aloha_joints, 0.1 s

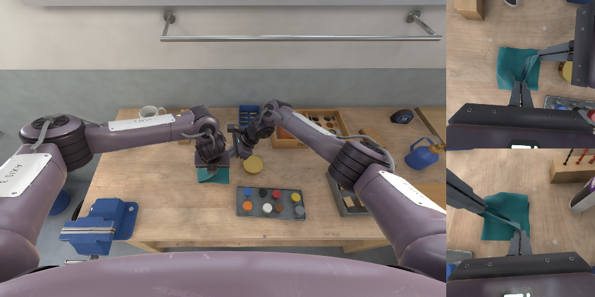R joints 56 14 -70 42 -63 4 10, 556 -18 42, -6 56 -83, 100 9 0, 2. L joints 68 19 -95 86 -70 -30 152, 480 33 84, 21 -1 -98, 0 -100 1, 2. Torso joints 920. Base. Head 0 56. Camera 129 0 738, 55 0 -83, 0 -100 0
[1.191, 0.337, -1.655, 1.501, -1.222, -0.531, 2.660, 0.02, 0.970, 0.240, -1.221, 0.736, -1.103, 0.074, 0.180, 0.02, 0.920, 0.000, 0.000, 0.000, -0.001, 0.978]

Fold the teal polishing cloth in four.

[1.170, 0.326, -1.681, 1.528, -1.192, -0.606, 2.688, 0.03, 0.987, 0.211, -1.226, 0.685, -1.100, 0.084, 0.175, 0.03, 0.920, 0.000, 0.000, 0.000, -0.001, 0.978]
